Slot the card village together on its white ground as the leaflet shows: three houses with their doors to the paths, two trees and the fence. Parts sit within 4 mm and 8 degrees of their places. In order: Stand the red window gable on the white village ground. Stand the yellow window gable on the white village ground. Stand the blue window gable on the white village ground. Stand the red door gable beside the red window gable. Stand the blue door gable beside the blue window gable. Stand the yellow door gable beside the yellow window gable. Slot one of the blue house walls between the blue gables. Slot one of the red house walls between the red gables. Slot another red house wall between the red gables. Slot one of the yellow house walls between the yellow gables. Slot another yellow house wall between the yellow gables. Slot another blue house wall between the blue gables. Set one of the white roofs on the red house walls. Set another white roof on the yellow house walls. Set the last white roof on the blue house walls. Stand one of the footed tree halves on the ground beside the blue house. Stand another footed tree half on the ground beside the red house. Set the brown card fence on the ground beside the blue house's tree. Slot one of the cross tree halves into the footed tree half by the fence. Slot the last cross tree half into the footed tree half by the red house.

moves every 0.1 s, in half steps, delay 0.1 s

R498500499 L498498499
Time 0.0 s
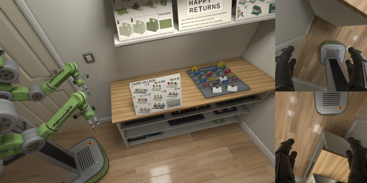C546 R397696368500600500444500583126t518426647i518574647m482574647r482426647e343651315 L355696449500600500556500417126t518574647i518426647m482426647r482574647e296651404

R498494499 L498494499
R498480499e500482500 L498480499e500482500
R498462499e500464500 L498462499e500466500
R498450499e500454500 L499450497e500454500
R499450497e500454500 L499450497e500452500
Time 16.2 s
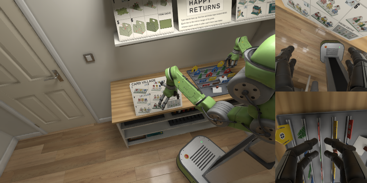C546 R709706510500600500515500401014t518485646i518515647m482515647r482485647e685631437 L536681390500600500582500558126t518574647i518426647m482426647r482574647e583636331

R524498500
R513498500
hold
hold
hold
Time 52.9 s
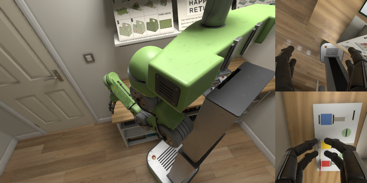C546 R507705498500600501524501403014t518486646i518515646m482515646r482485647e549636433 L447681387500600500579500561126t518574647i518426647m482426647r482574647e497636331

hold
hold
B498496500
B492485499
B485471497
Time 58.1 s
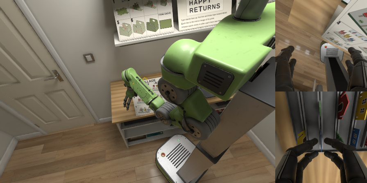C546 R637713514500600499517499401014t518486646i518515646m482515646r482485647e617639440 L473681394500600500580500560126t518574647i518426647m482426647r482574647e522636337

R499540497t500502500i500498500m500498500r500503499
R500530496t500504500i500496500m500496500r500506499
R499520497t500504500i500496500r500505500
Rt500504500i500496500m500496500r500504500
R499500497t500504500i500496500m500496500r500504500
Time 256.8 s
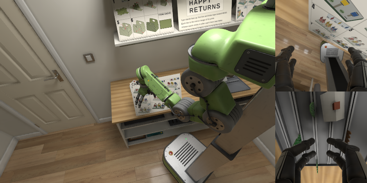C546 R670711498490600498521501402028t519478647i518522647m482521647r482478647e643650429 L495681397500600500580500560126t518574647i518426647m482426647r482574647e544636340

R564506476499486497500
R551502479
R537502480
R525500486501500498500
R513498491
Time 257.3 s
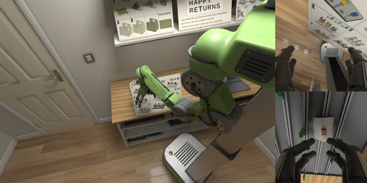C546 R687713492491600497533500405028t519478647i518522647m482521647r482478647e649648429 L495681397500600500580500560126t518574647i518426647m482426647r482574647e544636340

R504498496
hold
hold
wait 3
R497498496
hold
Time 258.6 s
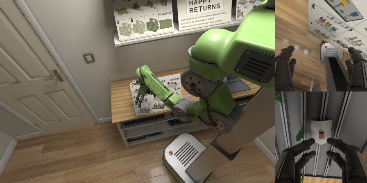C546 R688715491492600497533500406028t519478647i518522647m482521647r482478647e650649429 L495681397500600500580500560126t518574647i518426647m482426647r482574647e544636340

R502536496t500503500i500497500m500497500r500503500
R500528496t500505500i500495500m500495500r500505500
R497520496t500505500m500495500r500505500
R499508497t500505500i500495500m500495500r500505500
Rt500505500i500495500m500495500r500505500
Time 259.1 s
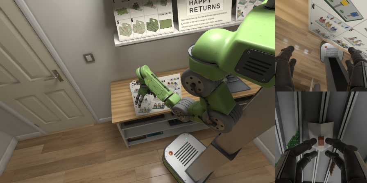C546 R689723491492600497533500406019t519483647i518517647m482517647r482483647e651649430 L495681397500600500580500560126t518574647i518426647m482426647r482574647e544636340

Rt500505500i500495500m500495500r500505500
Rt500505500i500495500m500495500r500505500
Rt499500500i500500499m500495500r500505500
Rt500499500m500494500r500505500
Rm500494500r500505500
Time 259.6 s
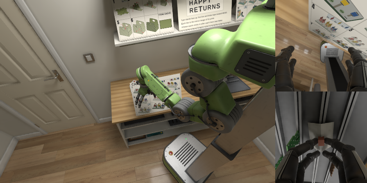C546 R689723491492600497533500406012t518487647i518515647m482510647r482490647e651649430 L495681397500600500580500560126t518574647i518426647m482426647r482574647e544636340

Rr500505500
Rt500507498i500492498m500493497r500507497
Rt500513495i500485494m500486492r500514492
Rt500516493i500480492m500481489r500519489
Ri500480491
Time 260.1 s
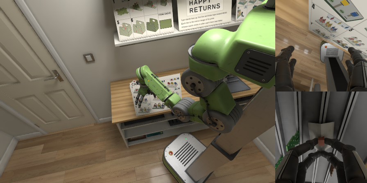C546 R689723491492600497533500406009t519489647i518514646m482505646r482494646e651650430 L495681397500600500580500560126t518574647i518426647m482426647r482574647e544636340

Rm500482490
hold
R501496498
R501482498
R499464497
R499446497
R496432498
R483418503
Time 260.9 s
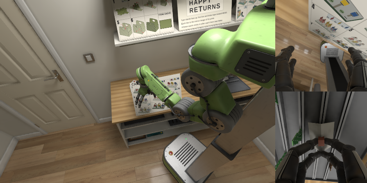C546 R689716491492600498533500406009t519489647i518513646m482505646r482494646e650649429 L495681397500600500580500560126t518574647i518426647m482426647r482574647e544636340

R463416511499502502500
R436434520499510502500
R411460527497520501500
R398480529497528501500
R396490529500532500500
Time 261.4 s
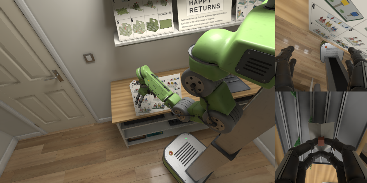C546 R676699495492600498525500403009t519489647i518513646m482505646r482494646e645647429 L495681397500600500580500560126t518574647i518426647m482426647r482574647e544636340

R396496524500534500500
R394496523501534503500
R395496521501534503500
R394496519501534503500
R394496516499534502500
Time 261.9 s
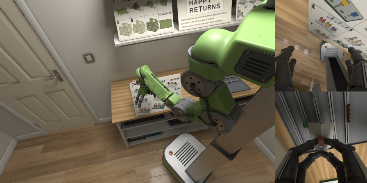C546 R648697503492600501494500400009t519489647i518513646m482505646r482494646e635650429 L495681397500600500580500560126t518574647i518426647m482426647r482574647e544636340

R394496514500534500500
R395496512502534501500
R394496512501536503500
R394496507501536503500
R394494505502534501500
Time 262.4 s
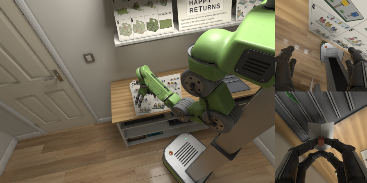C546 R619697508492600503462500407009t519489647i518513646m482505646r482494646e626651430 L495681397500600500580500560126t518574647i518426647m482426647r482574647e544636340

R394496503500534500500
R392496502499534502500
R394496498501534503500
R394496496502536501500
R394496494502536501500
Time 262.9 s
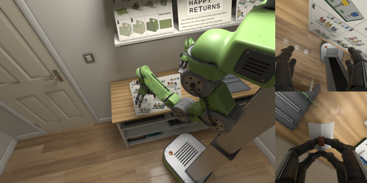C546 R589696509494600505435500424009t519489647i518513646m482505646r482494646e615650433 L495681397500600500580500560126t518574647i518426647m482426647r482574647e544636340

R392494493501534503500
R394494489501534503500
R396496488499534502500
R395496486500534500500
R394496485502534501500
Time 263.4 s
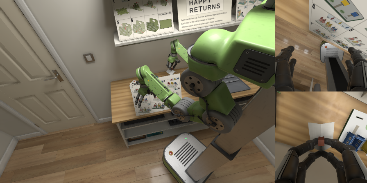C546 R560696507496600507414500449009t519489647i518513646m482505646r482494646e601646437 L495681397500600500580500560126t518574647i518426647m482426647r482574647e544636340

R397496482501534503500
R401496479501532503500
R411500480502520501500
R424508482501510503500
R444520487
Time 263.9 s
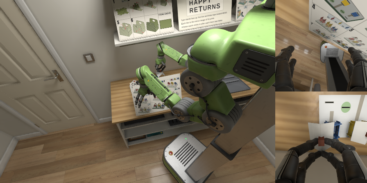C546 R532696503499600508403501475009t519489647i518513646m482505646r482494646e585636440 L495681397500600500580500560126t518574647i518426647m482426647r482574647e544636340

R466530492
R487528496
R499522497
hold
R505502498
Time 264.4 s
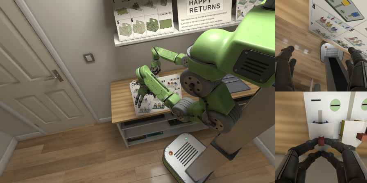C546 R523702501498600508403500476009t519489647i518513646m482505646r482494646e579631442 L494681397500600500580500560126t518574647i518426647m482426647r482574647e544636340

hold
hold
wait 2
R504500500
hold
R504498500
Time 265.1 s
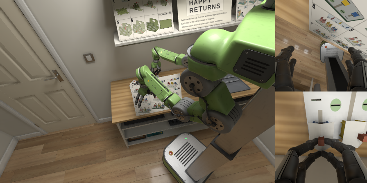C546 R523703501498600509403500476009t519489647i518513646m482505646r482494646e579632442 L495681397500600500580500560126t518574647i518426647m482426647r482574647e544636340

hold
hold
hold
R504506497501500498500
R504512497
R501516498503500499500
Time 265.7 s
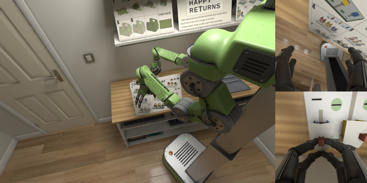C546 R524704501498600509403501476009t519489647i518513646m482505646r482494646e579632442 L495681397500600500580500560126t518574647i518426647m482426647r482574647e544636340

R501516498
R501514498
R503510499
R504510497
R504506497
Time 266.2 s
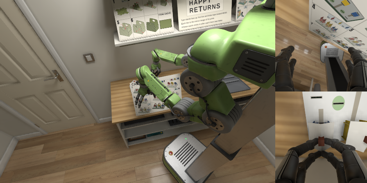C546 R524708501499600510403501476009t519489647i518513646m482505646r482494646e579631442 L495681397500600500580500560126t518574647i518426647m482426647r482574647e544636340

Rt500513494i500479490
R504502497
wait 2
Rt500507498i500489497m500491496r500509496
Rt500501500i500499500m500499500r500501500
Rt500499500i500501500m500501500r500499500
Rt500499500i500501500m500501500r500499500
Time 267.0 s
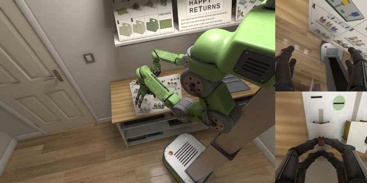C546 R524709501499600510403501476011t519488647i518514646m482506647r482493646e579631442 L495681397500600500580500560126t518574647i518426647m482426647r482574647e544636340

Rt500498499i500501499m500502499r500498499
Rt500497499i500502499m500502499r500498499
Rt500492500i500509500m500513500r500489500
Rt500492500i500510501m500514501r500487501
Rt500495500i500507501
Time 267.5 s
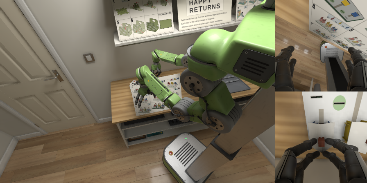C546 R524709501499600510403501476023t519481647i518520646m482514646r482486646e579631442 L495681397500600500580500560126t518574647i518426647m482426647r482574647e544636340

Ri500502500
Ri500498500
Rr500499500
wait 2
R501482498t500505500i500496500m500494500r500505500
R505466498
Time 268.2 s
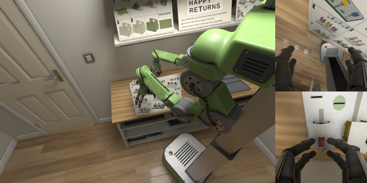C546 R524709501499600510403501476028t519478646i518522646m482522647r482478647e579631442 L495681397500600500580500560126t518574647i518426647m482426647r482574647e544636340

R521456499t500505500i500496500m500494500r500505500
R539456502500498500500t500503500i500496500r500503500
R571474506498486499500m500496499r500503499
R597494511497474496500t500506498i500491497m500490496r500510497
R608506512497466496500t500501500i500499500m500499500r500501500
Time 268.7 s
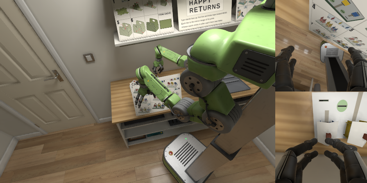C546 R532700502498599510404501472016t519485646i518517646m482514647r482484646e586638439 L494681397500600500580500560126t518574647i518426647m482426647r482574647e544636340

R610506513497462496500t500499501i500500501m500503501r500498501
R613508512497462496500
R611506511497464496500
R609506510499464497500
R611506511499462497500m500501500
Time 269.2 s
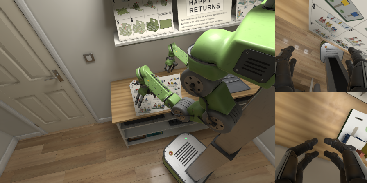C546 R561702505497600507418502442014t519485647i518515647m482514646r482485646e602648435 L495681397500600500580500560126t518574647i518426647m482426647r482574647e544636340

R611506511497462496500
R608506512498464495500
R608506512498464495500
R608506512499462497500
R607506509499462497500
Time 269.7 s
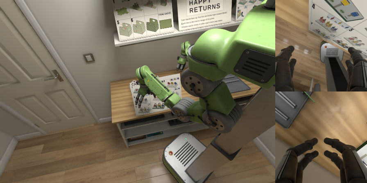C546 R590703509497600505443503418014t519485647i518515647m482515646r482485647e615651433 L495681397500600500580500560126t518574647i518426647m482426647r482574647e544636340

R607504509499464497500
R607504509497464496500
R608504512498462495500
R608504512500462496500e533498514
R606504511499464497500e535498515
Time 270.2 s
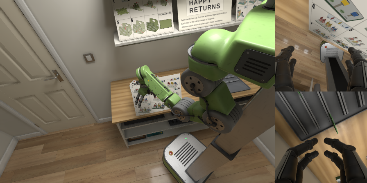C546 R620705512498600502475502403014t519485647i518515647m482515646r482485647e625651434 L495681397500600500580500560126t518574647i518426647m482426647r482574647e544636340

R606504508499464497500
R605502510500464496500
R597504508500466496500
R586502507499472497500
R572502505499482497500
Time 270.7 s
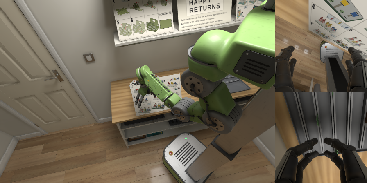C546 R648707515499600501509501400014t519485647i518515647m482515646r482485647e635649439 L495681397500600500580500560126t518574647i518426647m482426647r482574647e544636340

R558500505
R541500503
R529498501
R514498498
hold
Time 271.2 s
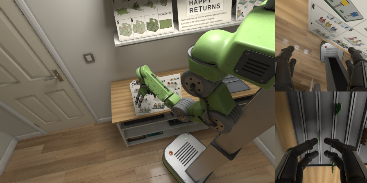C546 R663708517500600500517500401014t519485647i518515647m482515646r482485647e641645443 L495681397500600500580500560126t518574647i518426647m482426647r482574647e544636340

hold
hold
hold
R497498496
hold
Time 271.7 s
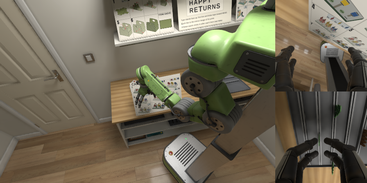C546 R663708517500600500517500401014t519485647i518515647m482515646r482485647e641645443 L495681397500600500580500560126t518574647i518426647m482426647r482574647e544636340

R497498496
hold
hold
hold
R494508504
R487522507
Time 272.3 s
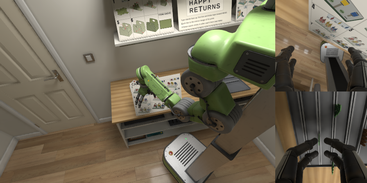C546 R663708517500600500517500401014t519485647i518515647m482515646r482485647e641646442 L495681397500600500580500560126t518574647i518426647m482426647r482574647e544636340

R490538506
R495550502
R498550499
R499542497t500503500i500497500m500497500r500503500
R501530498t500506500i500495500m500495500r500505500
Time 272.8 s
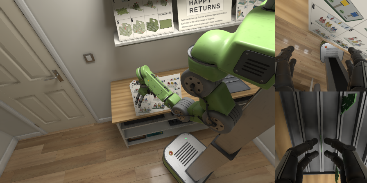C546 R661720518500600499517499401014t519485647i518515647m482515646r482485647e640646445 L495681397500600500580500560126t518574647i518426647m482426647r482574647e544636340

R500520496i500495500r500505500
R500508496t500506500i500495500m500495500r500505500
Rt500506500i500495500m500495500r500505500
Ri500495500m500495500r500505500
Rt500502499i500498499m500499499r500502499
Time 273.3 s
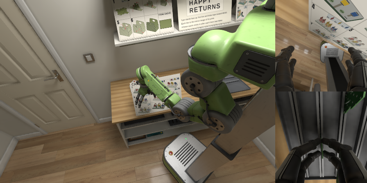C546 R661724518500600500516500401000t519494647i518508647m482508647r482492647e641646445 L495681397500600500580500560126t518574647i518426647m482426647r482574647e544636340

Rt500505497i500493496m500494497r500506497
Rt500508495i500488493m500489494r500511494
Rt500509496i500488494m500488494r500512494
Rt500507496
R501496498i500489495r500509496
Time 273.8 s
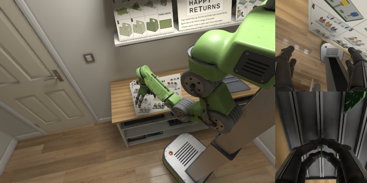C546 R661724518500600500517500401000t519496646i518505645m482504645r482497645e641646445 L495681397500600500580500560126t518574647i518426647m482426647r482574647e544636340

R501482498m500491496
R496466500i500489495
R475460505t499507497
R451462513t499509496i500487494m500489495r500511495
R424470522500498500500t499508497i500489495m500491496r500509496
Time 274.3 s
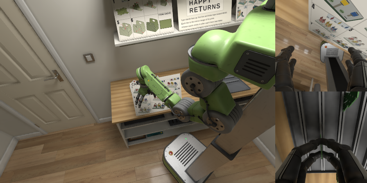C546 R658717519500600500517500401000t519497645i518504645m482504645r482497645e640646444 L495681397500600500580500560126t518574647i518426647m482426647r482574647e544636340

R406478527503498499500
R396484524
R395484521501500498500
R394482516504498497500t499508496i500488494m500490496
R394484510
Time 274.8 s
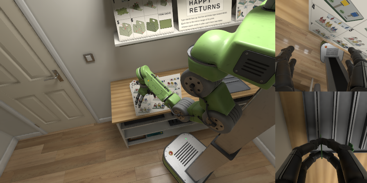C546 R632712526502600502518501402000t519497646i518504646m482504645r482497645e629644448 L495681397500600500580500560126t518574647i518426647m482426647r482574647e544636340

R393482504503498499500
R393482500503498499500
R394482494504498497500
R392482488m500491496r500510495
R394480480503500499500
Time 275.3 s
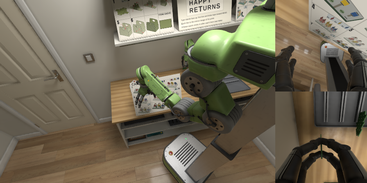C546 R602708527505600505520504402000t519497646i518504645m482504645r482496645e617643449 L495681397500600500580500560126t518574647i518426647m482426647r482574647e544636340

R396480475504498497500
R398480467
R399482461503498499500
R403482453503498499500
R406482446502498496500
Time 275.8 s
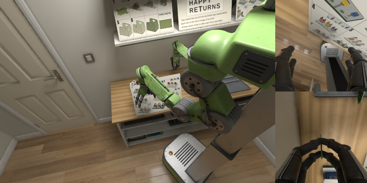C546 R574704519507599507521506402000t519497646i518504645m482504645r482497645e604642445 L495681397500600500580500560126t518574647i518426647m482426647r482574647e544636340

R409482441t499509495i500487493m500490495r500511495
R413482436503500499500t499508496i500488494m500491496r500510495
R418482432503500499500t499509496i500487494m500490495r500511495
R420482427502498496500t499508496i500488494r500510495
R424482424i500487494m500491496
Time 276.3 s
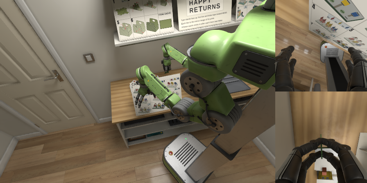C546 R550699503509599510522508403000t519497646i518504646m482504645r482497645e594642437 L495681397500600500580500560126t518574647i518426647m482426647r482574647e544636340

R429486419501498498500
R432490417503498499500t499509496m500490496r500511495
R436496414t499508496i500488494r500510495
R440512414501500498500m500491496r500509496
R450532421r500510495
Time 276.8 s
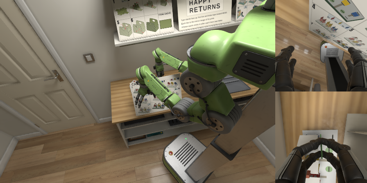C546 R531697481511599512523509403000t519497646i518504646m482504646r482497645e586643428 L495681397500600500580500560126t518574647i518426647m482426647r482574647e544636340

R470556449
R488568476t499510495i500486493m500489494r500512494
R499566493t499511494i500484491m500488493r500513493
R503554499t499512493i500482490m500486492r500515492
R504540500m500487493
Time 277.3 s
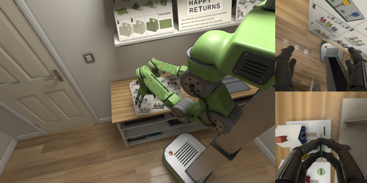C546 R524712471513598512524509403000t519497646i518504645m482503645r482497645e582645423 L494681397500600500580500560126t518574647i518426647m482426647r482574647e544636340

R503524499i500482491m500486493
R503512499t499510495i500485493m500489495r500513494
Rt499508496i500488494m500492496r500510495
hold
Rm500491496
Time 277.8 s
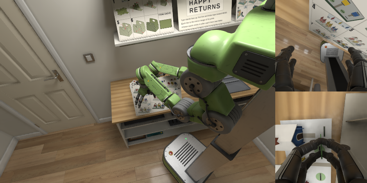C546 R524717471512599512524509403000t519497646i518504645m482504645r482497645e582645423 L495681397500600500580500560126t518574647i518426647m482426647r482574647e544636340

Rt499509496m500492496r500509496
Rm500491495r500510495
R504498500m500491496
R506498501i500488494
hold
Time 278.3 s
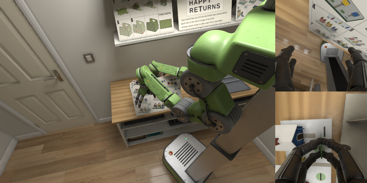C546 R525717471512599512524509403000t519496646i518505646m482504645r482497645e582645423 L494681397500600500580500560126t518574647i518426647m482426647r482574647e544636340

hold
hold
R488494501498498499500
R474490503497498496500i500487494r500509496
R471494504496498496500m500490496r500511495
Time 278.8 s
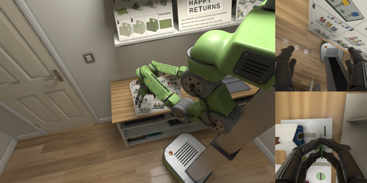C546 R523717472512599512524508403000t519497646i518505645m482504645r482497645e581644423 L495681397500600500580500560126t518574647i518426647m482426647r482574647e544636340

R477504502
R485508499498500499500t499510495i500485492m500489495r500512494
R493508496t499512494i500483491m500487494r500514493
R496504496t499509495i500487493m500492496r500509495
R496500494t499508496i500488494m500491495r500510495
